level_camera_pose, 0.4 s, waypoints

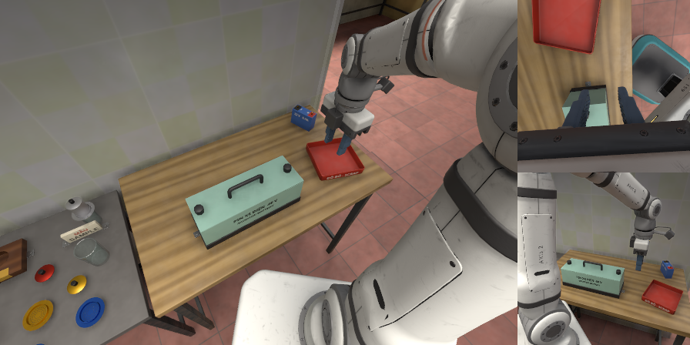R 194 438 427, 1 100 0, 48 0 -88, 39. Base. Head 8 53. Camera 1410, 0 79 61, 100 0 0
R549610357501600500548500412039 B500500500 E500500

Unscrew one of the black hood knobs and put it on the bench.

R520620357500600500499500400039 E499500
